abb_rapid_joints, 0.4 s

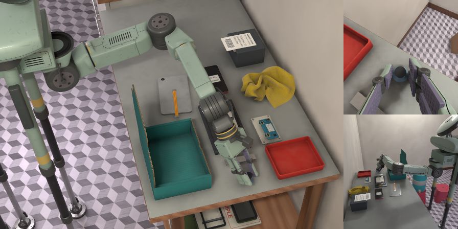R joints -7 101 94 94 98 55 -34, 720 -465 30, 30 -49 -82, -85 -53 0, 31. Torso joints 618. Base. Camera 329 -1313 1303, 13 67 -73, 97 -24 -5
MoveAbsJ [-7.5,100.6,93.6,93.6,98.2,55.0,-33.7], vmax, fine, tool0;
g_MoveTo 30.6;
Set_torso [618.5];
Set_base [0.0,0.0,0.0];

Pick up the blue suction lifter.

MoveAbsJ [-7.5,100.7,93.5,93.5,98.1,55.1,-33.6], vmax, fine, tool0;
g_MoveTo 0.0;
